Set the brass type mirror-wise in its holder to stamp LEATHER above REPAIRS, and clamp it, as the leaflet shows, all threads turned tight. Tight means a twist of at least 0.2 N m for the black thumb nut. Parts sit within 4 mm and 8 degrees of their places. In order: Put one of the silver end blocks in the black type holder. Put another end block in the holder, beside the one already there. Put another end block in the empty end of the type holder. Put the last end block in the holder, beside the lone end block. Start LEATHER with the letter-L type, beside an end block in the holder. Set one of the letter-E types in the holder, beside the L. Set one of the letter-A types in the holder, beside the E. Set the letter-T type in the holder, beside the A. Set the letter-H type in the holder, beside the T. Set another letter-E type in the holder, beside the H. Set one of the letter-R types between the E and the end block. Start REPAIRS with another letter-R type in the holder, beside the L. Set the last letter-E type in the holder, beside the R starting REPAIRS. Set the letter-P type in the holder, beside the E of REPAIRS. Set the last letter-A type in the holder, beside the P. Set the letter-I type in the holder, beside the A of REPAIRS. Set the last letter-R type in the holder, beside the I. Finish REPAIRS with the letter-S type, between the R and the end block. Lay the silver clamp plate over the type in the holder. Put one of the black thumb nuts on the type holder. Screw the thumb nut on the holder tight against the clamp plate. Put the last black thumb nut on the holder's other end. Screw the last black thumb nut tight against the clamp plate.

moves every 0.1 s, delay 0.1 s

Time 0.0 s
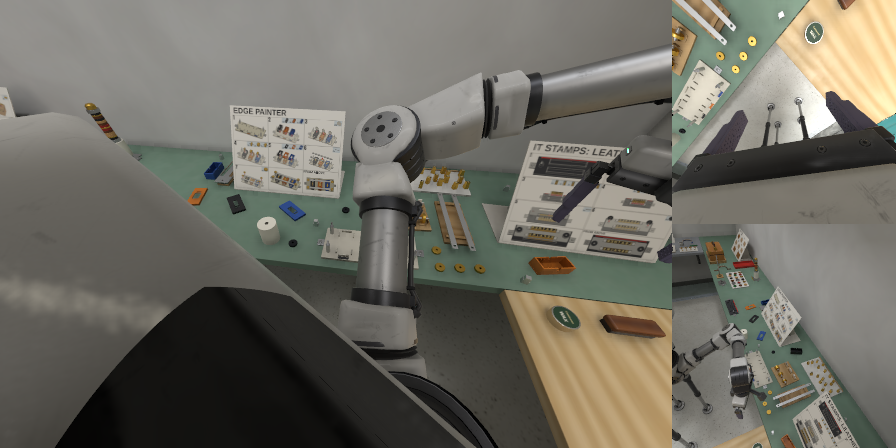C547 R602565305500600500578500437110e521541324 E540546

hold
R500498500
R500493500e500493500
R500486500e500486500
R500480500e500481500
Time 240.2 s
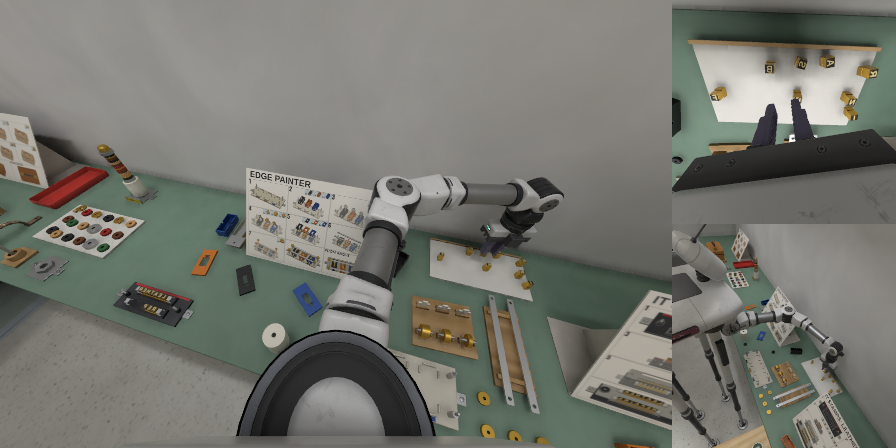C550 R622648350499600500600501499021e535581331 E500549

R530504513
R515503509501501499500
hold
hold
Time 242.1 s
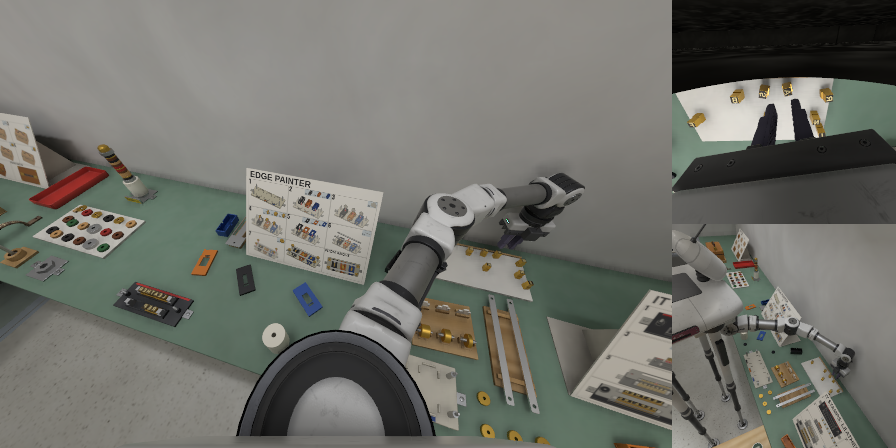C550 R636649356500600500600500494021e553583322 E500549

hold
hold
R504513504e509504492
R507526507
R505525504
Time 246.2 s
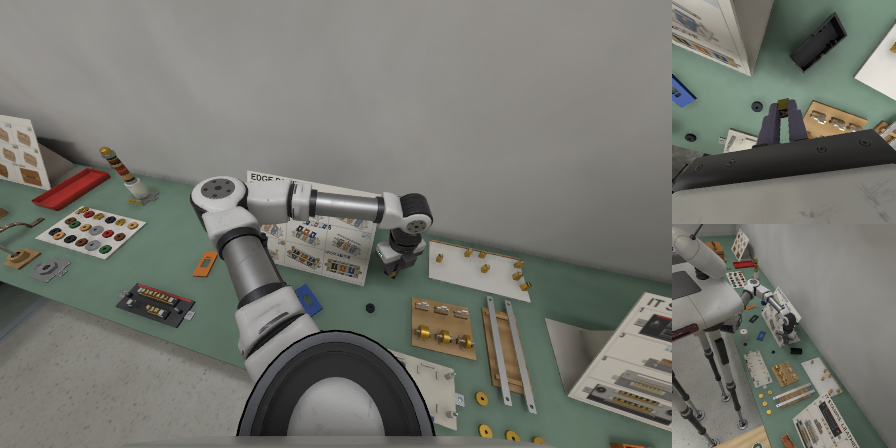C550 R538643328500600501592500540012e452574321 E500549

R437500489500489500500e445497444
R436501490500489501500e449499438
R436501492500489501500
R436501493499489500500
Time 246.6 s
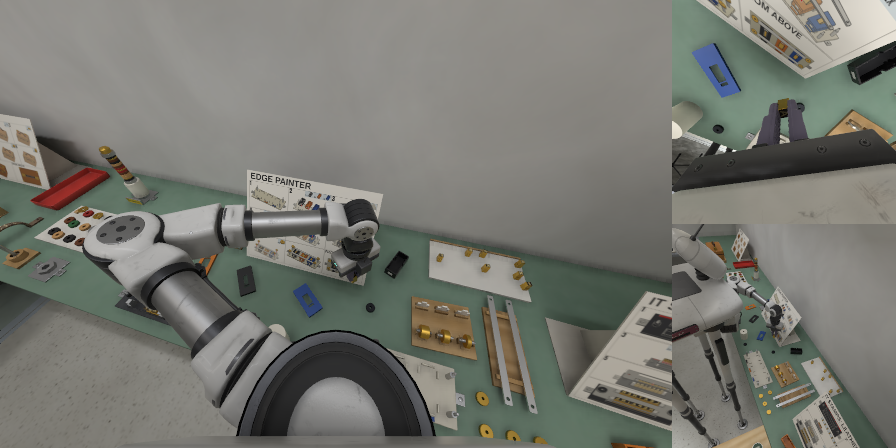C550 R510642323500600501584500555012e428572297 E500549

R436501494499489500500
R437501494500489501500
R437502494500489501500
R436502495500489501500
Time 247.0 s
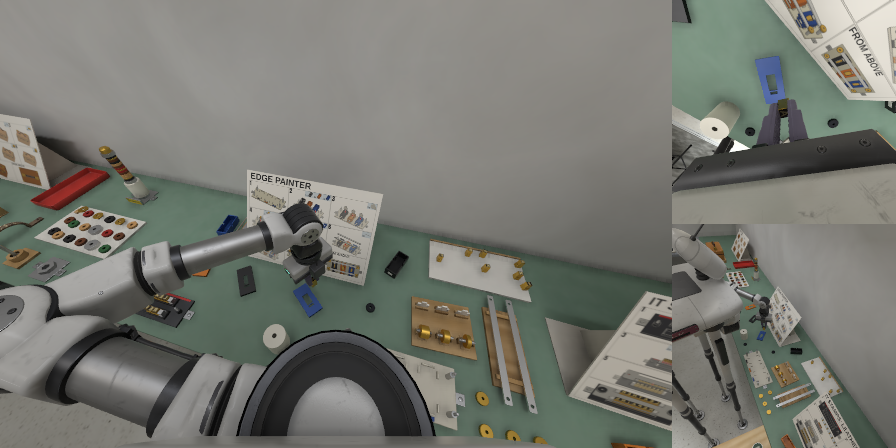C550 R482643320500600500573500568012e415570266 E500549

R436501495500490500500e497499443
R436500495500490500500e500502449
R437499496500490501500
R437499496500490501500
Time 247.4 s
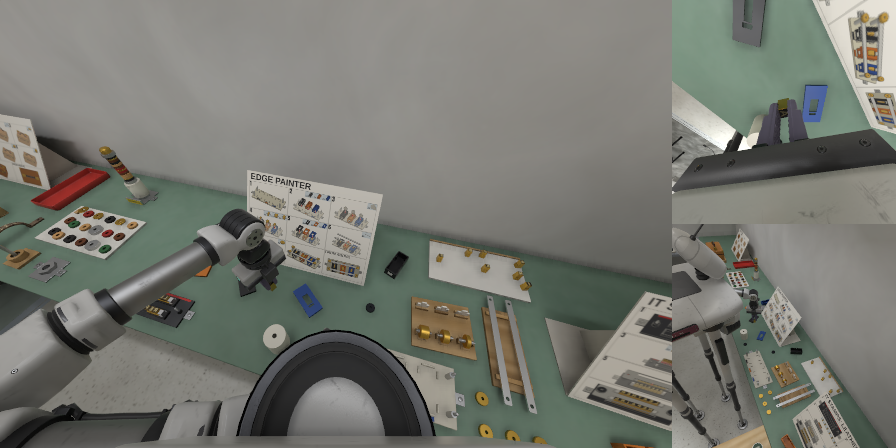C550 R454644317501600500562499579012e413570240 E500549

R436499496500490501500
R436499495500490501500
R436498496500491501500
R436499496500491500500
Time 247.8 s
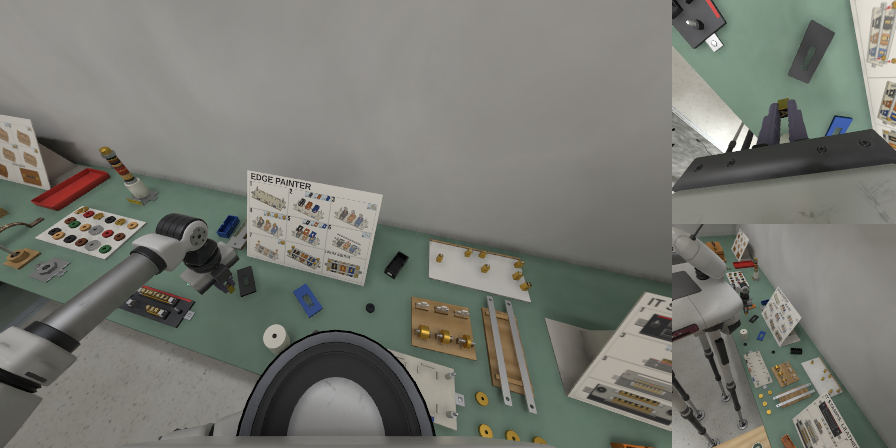C550 R426643314500600500549500587012e415569227 E500549

R437500496500491500500
R437502496500492501500
R437504496500493501500e498509505
R437508496500493501500e497512509
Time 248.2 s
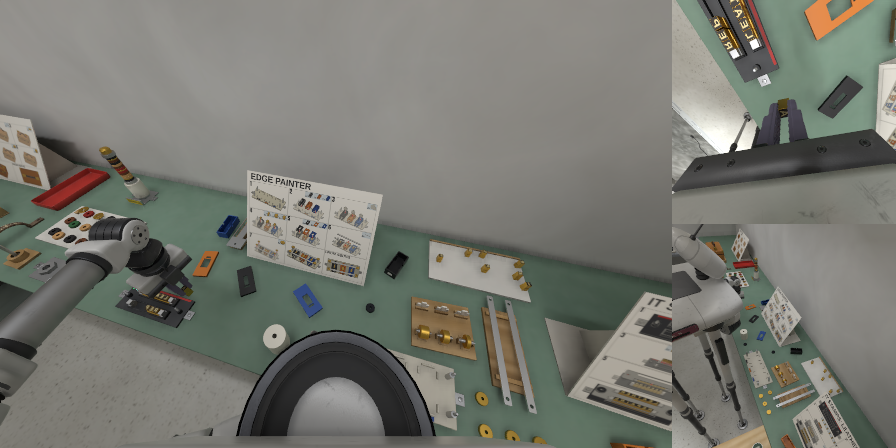C550 R398644312500600500538500593012e416570225 E500549

R439513496500493501500
R442519496500494501500
R448522496500495501500
R461522497500496501500
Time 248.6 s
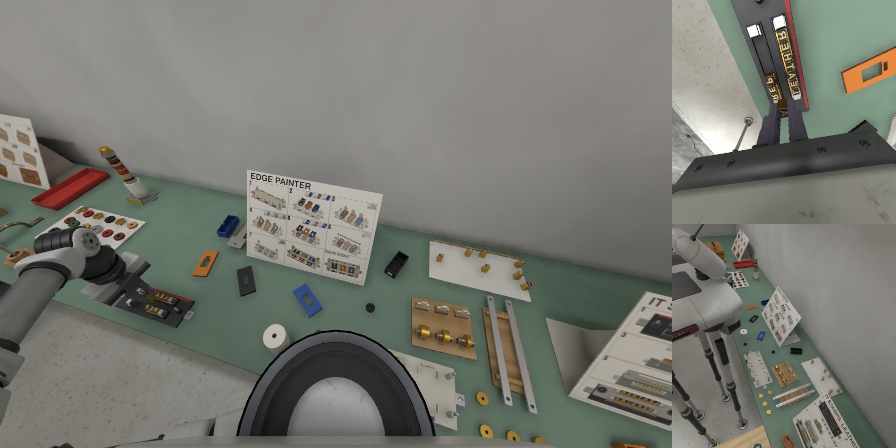C550 R372650309501600500529500596012e414576230 E500549

R475518499
R489510500500499501500
R498503501
hold
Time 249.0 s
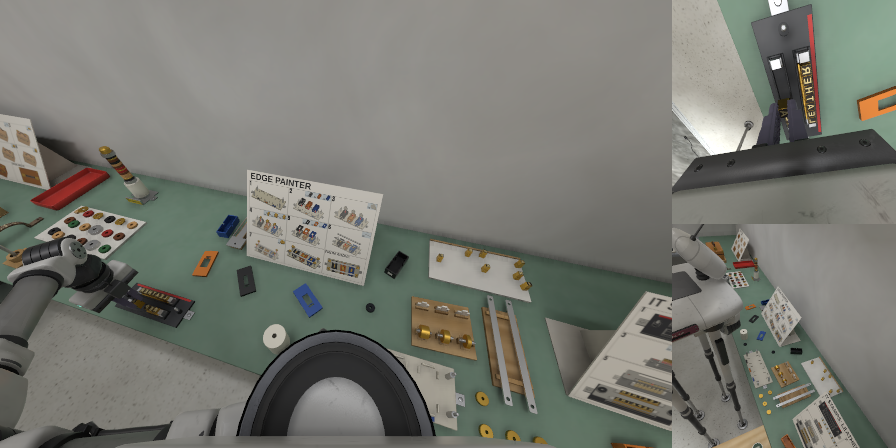C550 R363656308500600500526500597012e413581235 E500549

hold
hold
R500500500
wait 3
R500507500
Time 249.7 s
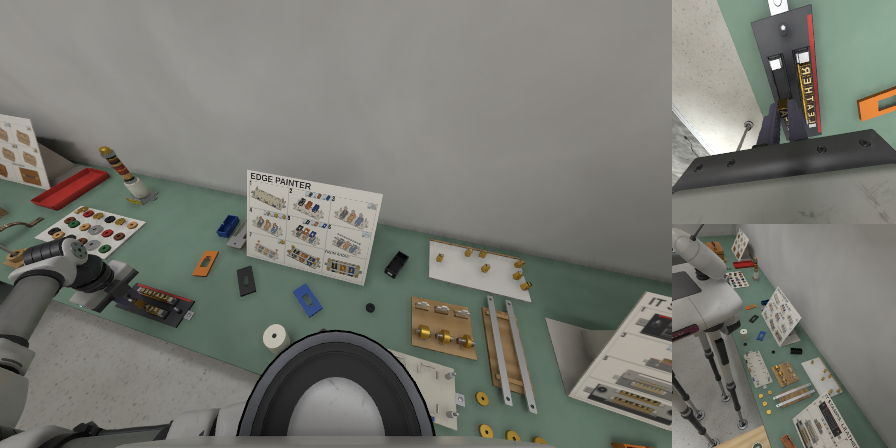C550 R363656308500600500526500597012e413581235 E500549

R499514500
R500515501
R500512501
R500509500
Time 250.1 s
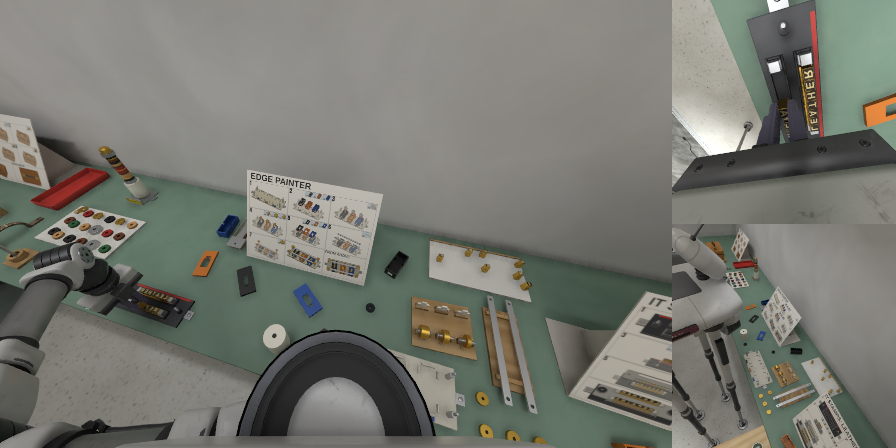C550 R363661308500600500526500597012e413583236 E500549

R500506500
R500505500
R500504500
R501502500
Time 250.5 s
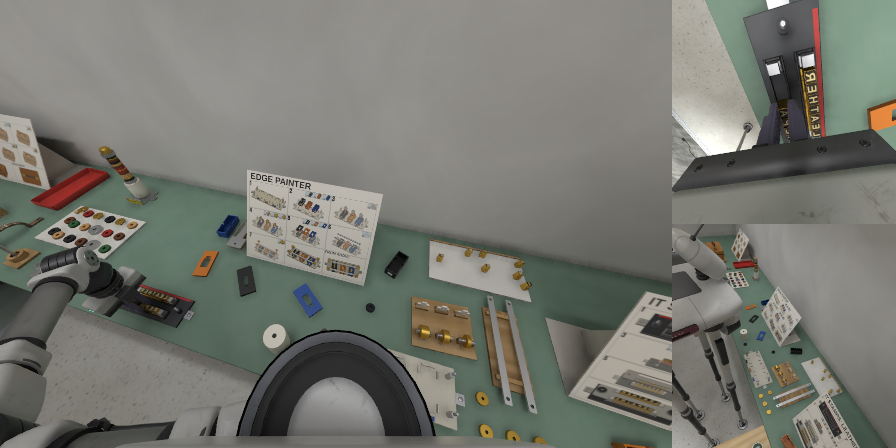C550 R363664308500600500526500597012e413585237 E500549

R502501499
R502502499
hold
R501503500
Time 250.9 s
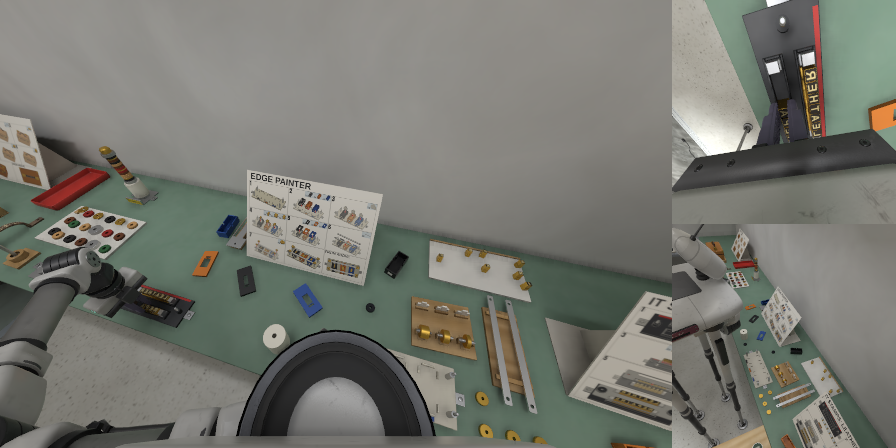C550 R363664308499600500526500597012e413585236 E500549

hold
hold
R501503500500500499510
R501503500500500499509
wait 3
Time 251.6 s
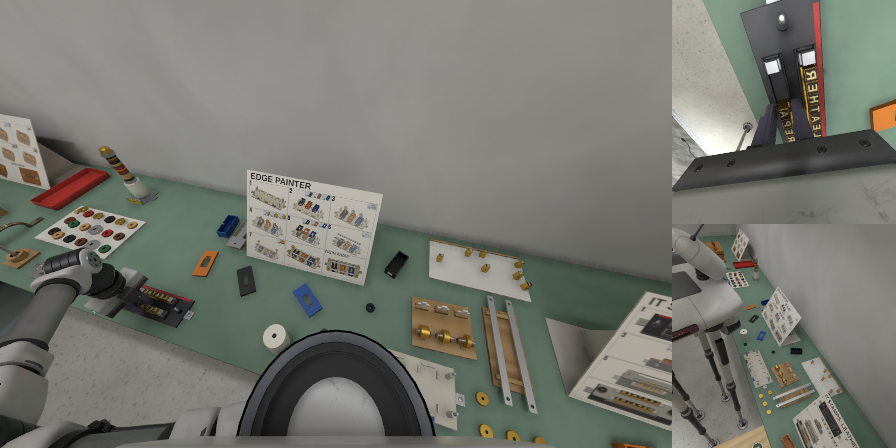C550 R363665308500600500526500597021e414586236 E500549

hold
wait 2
R500482500
R505466500
R526466500
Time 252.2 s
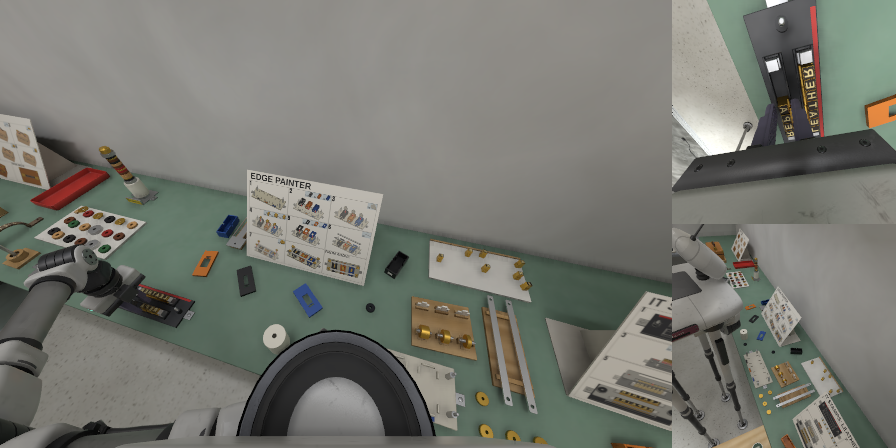C550 R363660308500600500526500597021e414584236 E500549

R548476500500499500500
R560485501
R563491501500499499500
R564496501500499499500
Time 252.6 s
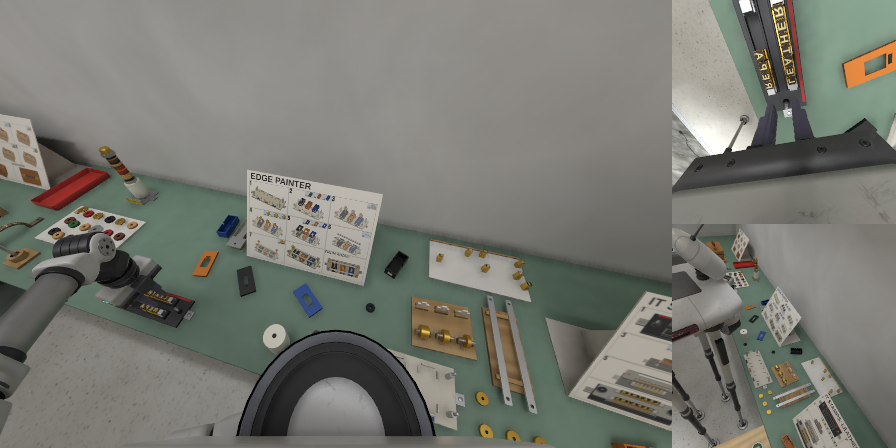C550 R384650309499600500525500597021e415575227 E500549

R565498501500499499500
R565499501500498499500e502497494
R565500502e500498499
R565500502500499499500e499499504
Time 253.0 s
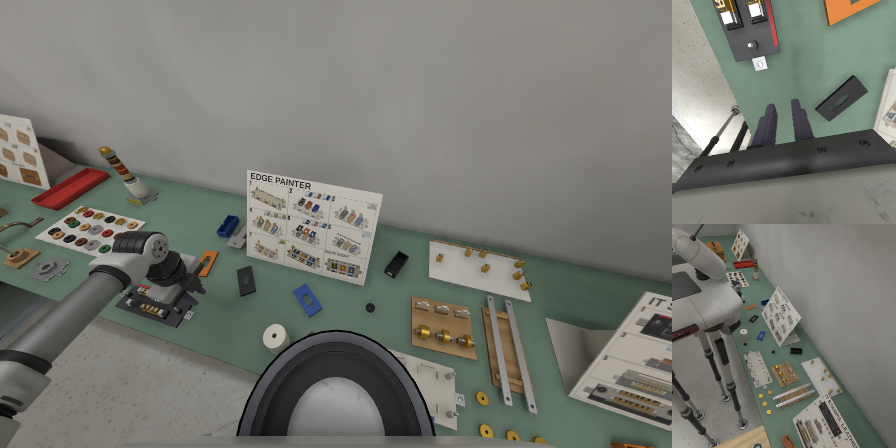C550 R412649310499600500522500597021e416572222 E500549

R565501502500499499500e498500511
R564501503500498499500e497502518
R564499505e495501524
R564500506500499499500e494502533
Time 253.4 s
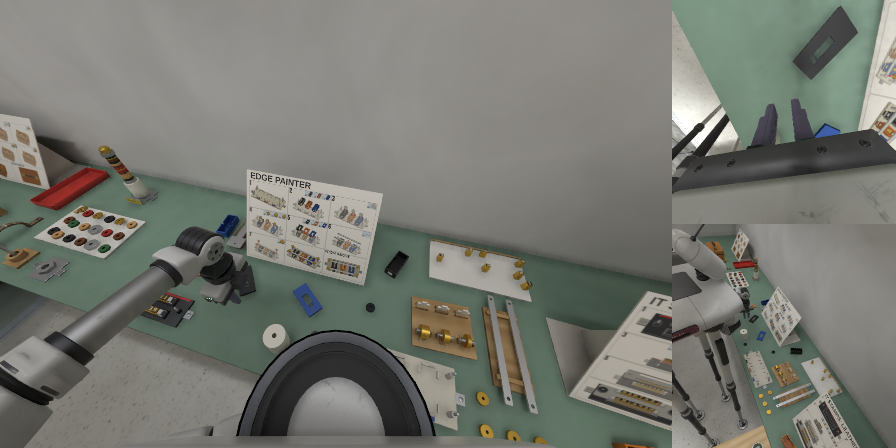C550 R440649311499600500520500598021e416571226 E500549

R564500507500498499500e494506540
R564500510
R563500512500499499500
R562500514500498500500
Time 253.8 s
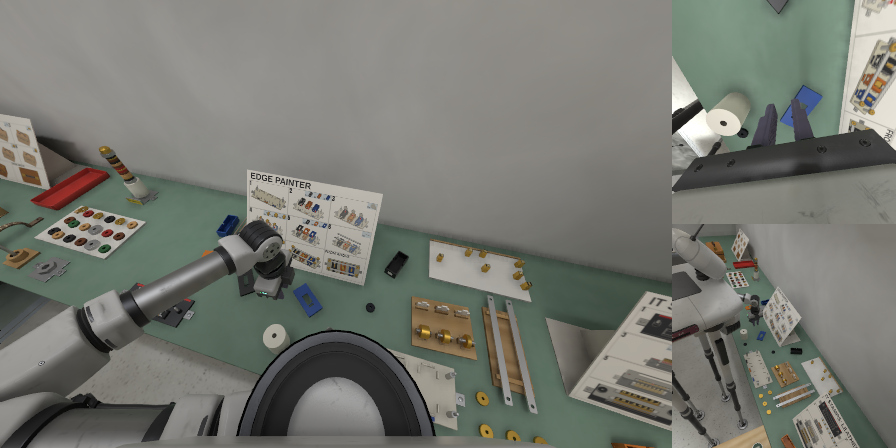C550 R468649315500600500518500598021e413573243 E500549

R562500515500498500500
R562500513500498499500e516513570
R563500508500498499500e522515568
R564500501500498499500
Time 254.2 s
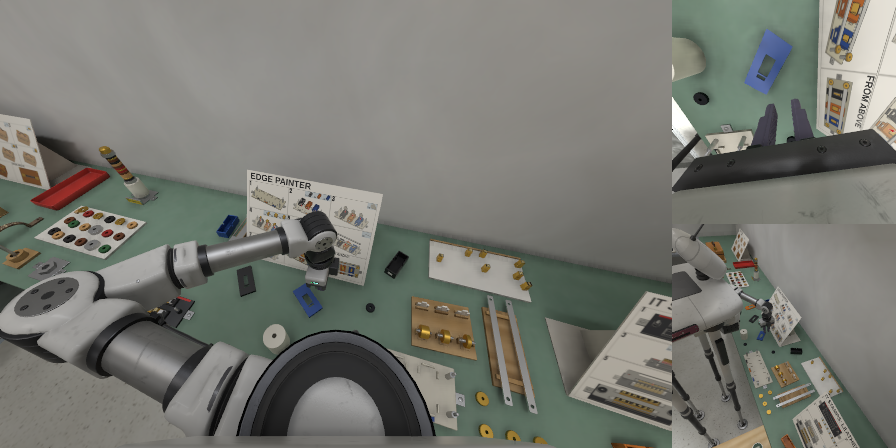C550 R495649322500600500515500599021e417577274 E500549

R563500496
R563500492500498499500
R563500491
R563500493500498500500e556512555
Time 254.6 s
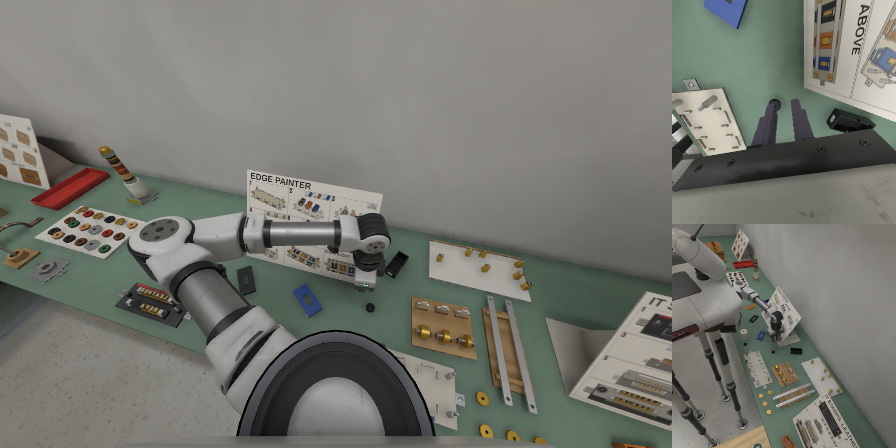C550 R523649320500600500513500599021e432581303 E500549

R563500496
R563500499500499499500
R564500501500498499500
R564500502
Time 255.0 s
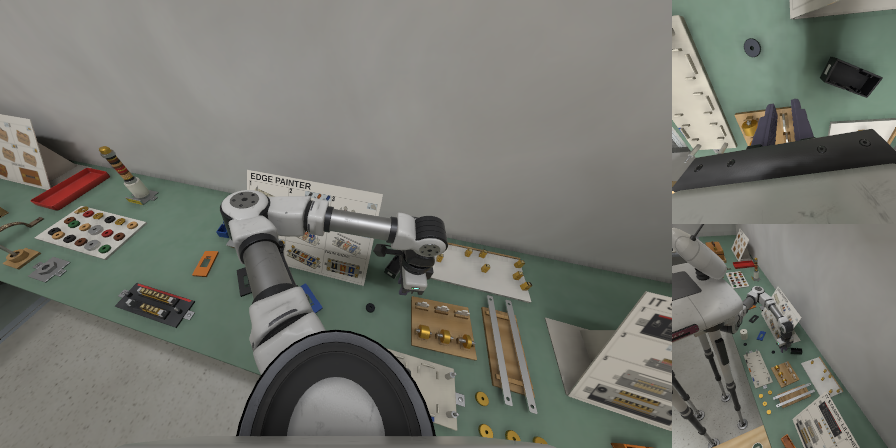C550 R551649319499600500510500599021e458585325 E500549

R563500504500499499500
R563500505500499499500e562505515
R563500506500498499500e564506509
R563500507
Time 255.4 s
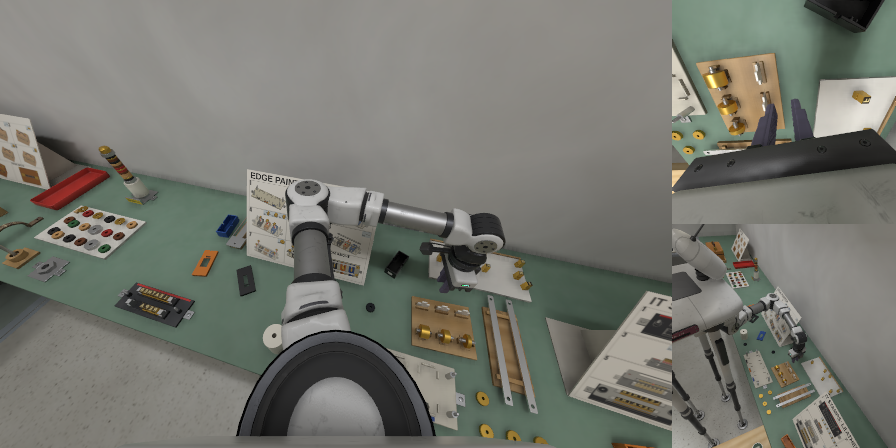C550 R579649321500600500508500600021e487586336 E500549

R563500508500499500500
R563500509
R563500510501499499500
R563501509
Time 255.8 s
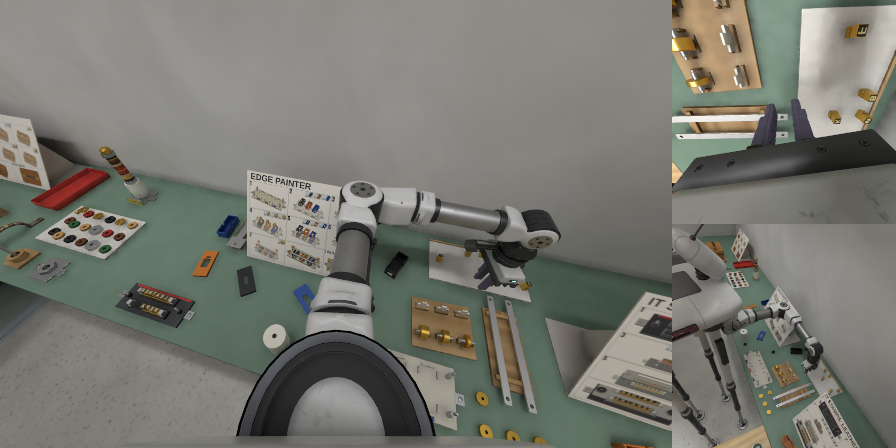C550 R607650325499600499506501600021e515587336 E500549

R563501509501499499500
R561502510
R556504509501499499500
R542508507
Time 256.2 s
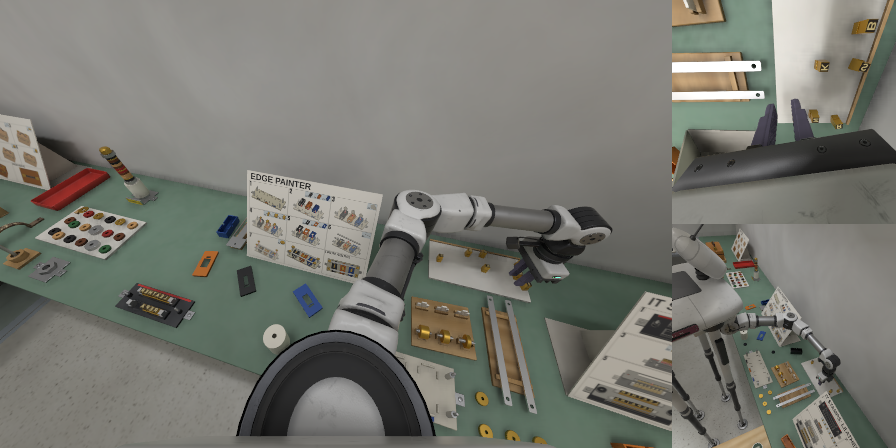C550 R634651328499600499504501600021e542587328 E500549

R525511506
R511508505
hold
hold
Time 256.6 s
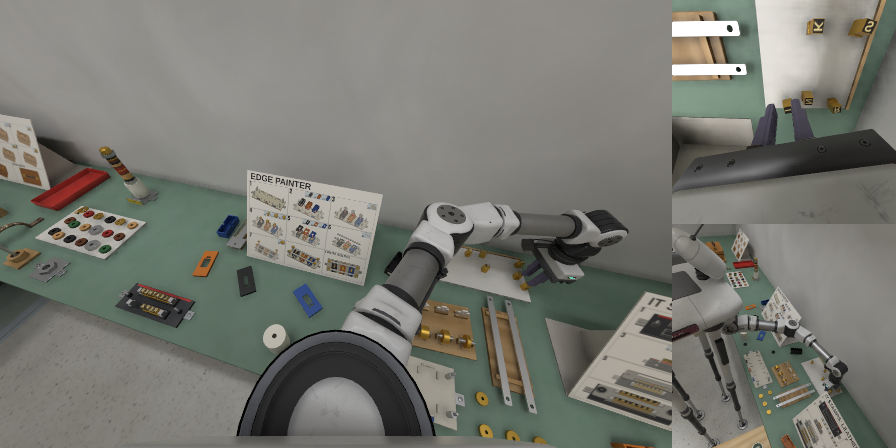C550 R644654330500600500504500600021e555588321 E500549

hold
hold
hold
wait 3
R512509500
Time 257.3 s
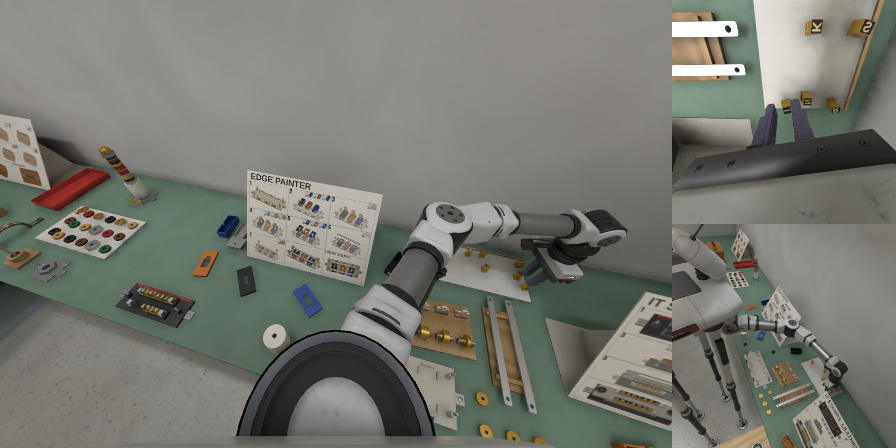C550 R644654330500600500504500600021e554588321 E500549

R523517499499499500500
R517517499
R506512500
R500510501
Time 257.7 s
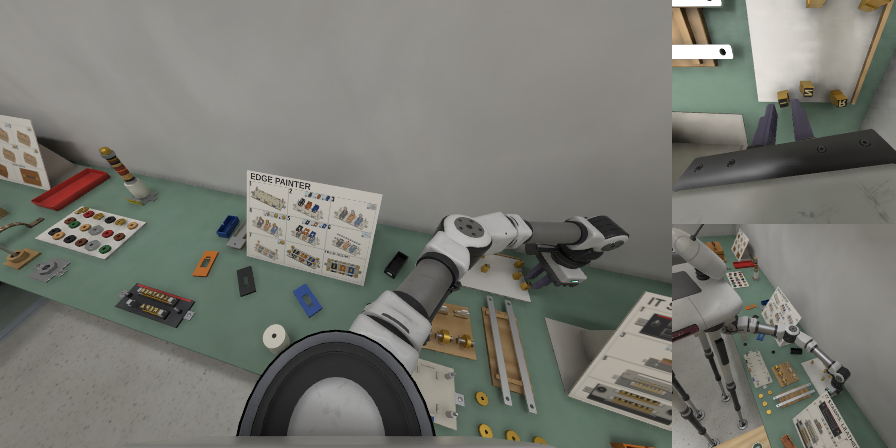C550 R650660330500600499503501600021e561590315 E500549

R500510500
R500508500
R500505500
hold
